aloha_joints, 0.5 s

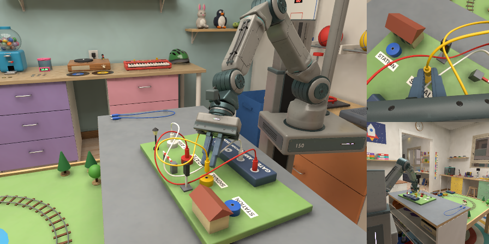R joints 78 36 33 100 -1 11 -26, 494 -492 858, 58 -32 -75, -49 -87 -1, 11. Torso joints 379. Base. Camera 1051 -601 1187, -93 8 -37, 8 100 0
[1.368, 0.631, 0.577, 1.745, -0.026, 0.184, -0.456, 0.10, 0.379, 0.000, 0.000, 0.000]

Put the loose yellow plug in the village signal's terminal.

[1.369, 0.650, 0.577, 1.748, -0.028, 0.170, -0.460, 0.00, 0.379, 0.000, 0.000, 0.000]
